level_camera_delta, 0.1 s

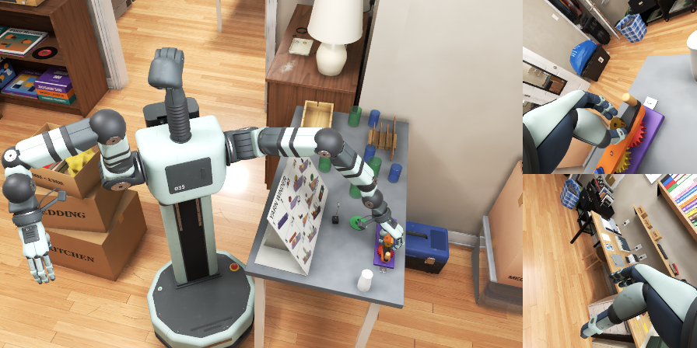R -518 976 656, 0 100 0, 33 0 -94, 81, tips 13 -10 103, 18 89 104, 3 90 105, -11 90 102. L 464 1311 964, 0 100 0, -87 0 50, 25, tips 14 -20 104, 20 -56 104, 6 -59 105, -8 -36 47. Base. Camera 1382, 1 71 71, 100 -1 0

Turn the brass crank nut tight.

R500500500 L501499499500450500497t501497499i500500500m500500500r500501501 B500500500
